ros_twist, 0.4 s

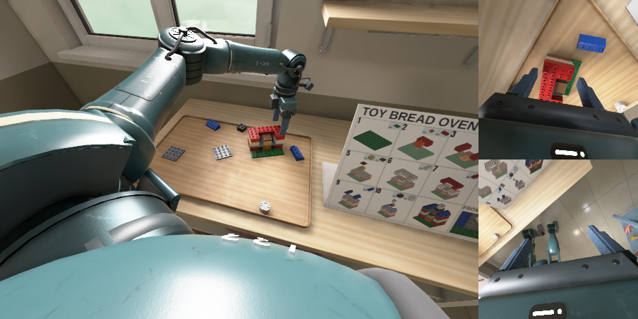R 396 -264 329, 0 0 -100, 0 -100 0, 110. L 588 277 105, 0 0 -100, -66 -75 0, 76. Base. Head 40 48. Camera 90 51 495, 52 43 -74, 64 -77 0

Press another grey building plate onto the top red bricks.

right_twist: {linear: {x: 0.000, y: 0.000, z: 0.000}, angular: {x: 0.00, y: 0.00, z: 0.00}}
right_gripper: {position: 0.110}
left_twist: {linear: {x: -0.142, y: 0.109, z: 0.012}, angular: {x: -0.01, y: 0.01, z: 0.18}}
left_gripper: {position: 0.076}
cmd_vel: {linear: {x: 0.000, y: 0.000}, angular: {z: 0.000}}
head: {pan: 0.00, tilt: 0.00}
